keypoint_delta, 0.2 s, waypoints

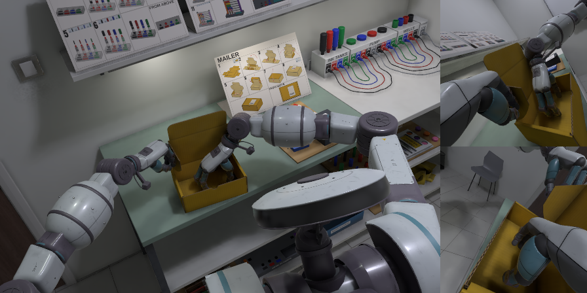R -128 1054 1040, -1 100 0, -95 -1 -30, 70, tips 21 12 153, 29 101 155, 6 103 155. L -281 919 1017, 22 88 42, -47 47 -75, 0, tips 21 -49 153, 30 -64 154, 6 -60 153. Base. Camera 1879, -7 64 76, 99 11 0

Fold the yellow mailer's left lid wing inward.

R497510498511499503500503499t500500500i501510500m500503501 L525502507486497514483497515t500496499i500502499m500497501 B500500500
